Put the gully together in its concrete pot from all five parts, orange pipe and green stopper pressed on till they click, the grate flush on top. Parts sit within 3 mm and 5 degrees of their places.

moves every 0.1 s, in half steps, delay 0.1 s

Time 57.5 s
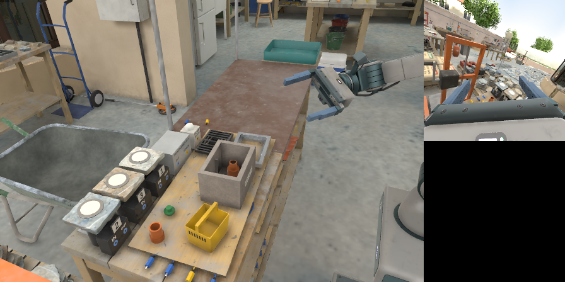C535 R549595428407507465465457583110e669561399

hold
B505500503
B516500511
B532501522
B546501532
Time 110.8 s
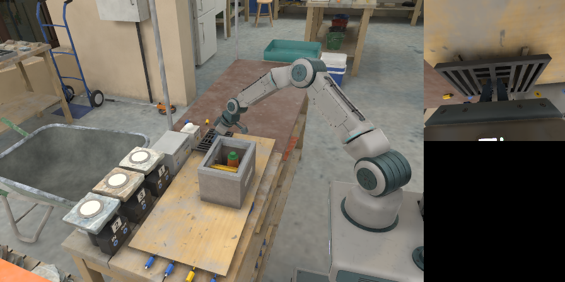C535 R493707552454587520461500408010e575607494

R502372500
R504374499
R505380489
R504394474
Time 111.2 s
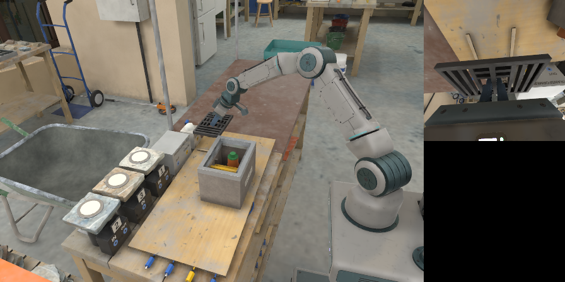C535 R493683552454586520461501408010e578596488

R510416443
R517440414
R520462396500498500500
R520474394
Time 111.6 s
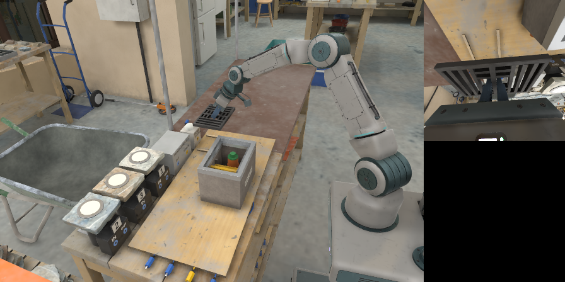C535 R495669539454586521461501408010e583583477

R522484394
R523488392500498502500
R523492392
R524496393500498500500
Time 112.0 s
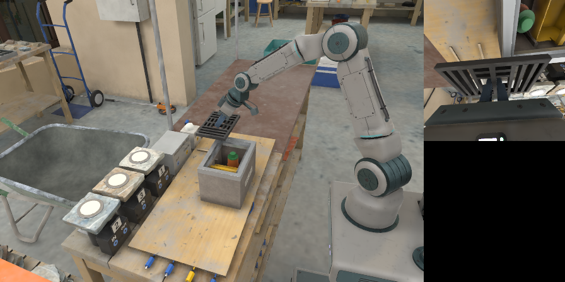C535 R499667516453586520462500407010e588572463

R523498392
R523498392498498500500
R521500400
R520500412500498500500
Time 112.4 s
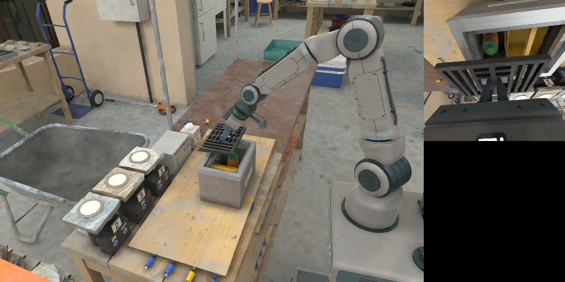C535 R503668494453586519463500407010e591566450

R514498435
R510496459500498500500
R504496483
hold
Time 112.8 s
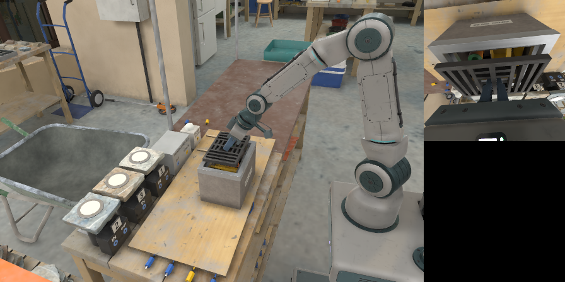C535 R505669482453587518464500407010e593563441

hold
hold
hold
hold
R502492499501500502500
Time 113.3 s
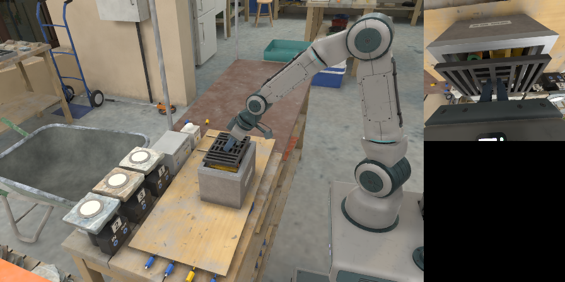C535 R505670482453587518464500407010e593563441

hold
hold
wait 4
R503502497
R503512495
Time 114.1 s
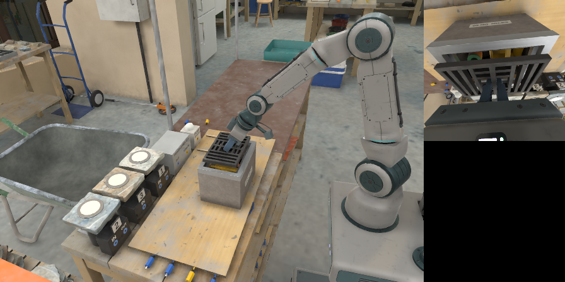C535 R505670482453586518464500407010e594563441

R503516495
R503512497
R504512499
R502512499
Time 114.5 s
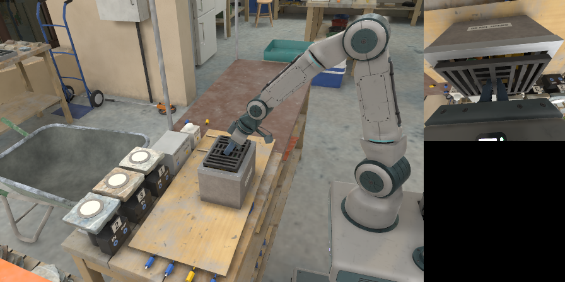C535 R505674481453586518464500407010e592563442

R502510499
R502506499
R502500499
hold
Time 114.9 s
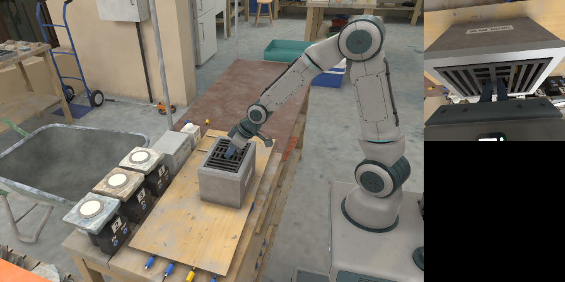C535 R505677481453586519464500407010e590564444

hold
R500502500500500500514
hold
hold
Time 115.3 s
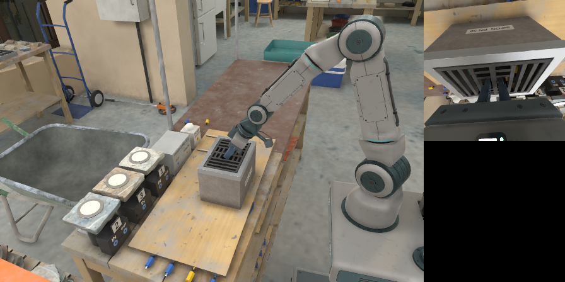C535 R505677481452586519464500407024e589564444

hold
R502490499
R502470499
R512444493
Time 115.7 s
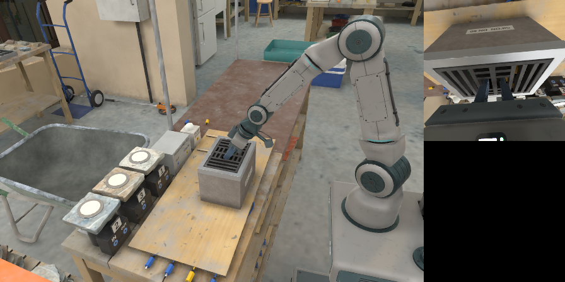C535 R505677481452586519464500407024e590564444

R532420485
R549412477500500500536
R559420471
R552440474
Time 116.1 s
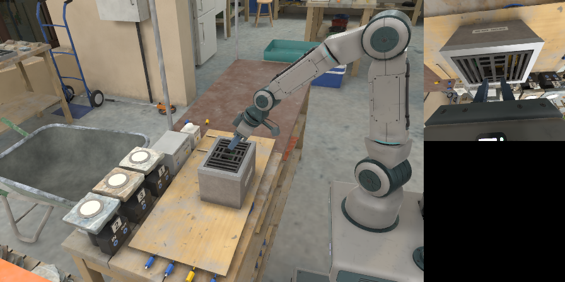C535 R511662478452586519464501407041e601560433

R538460481
R521478491
R509492498
hold
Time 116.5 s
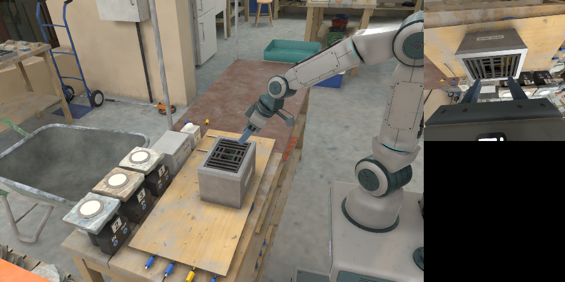C535 R520653474452586519464501407060e610558419

R500500500
hold
hold
hold
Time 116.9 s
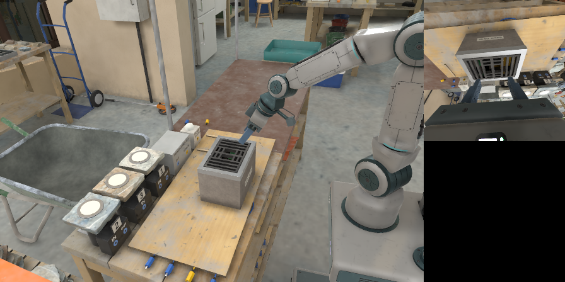C535 R520652474453586519464500407060e610558419

hold
R500500500
hold
hold
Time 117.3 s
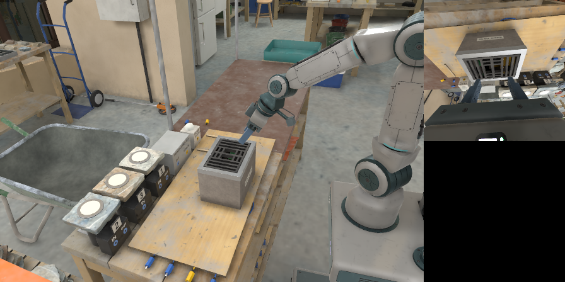C535 R520652474453586519464501407060e610558419

done
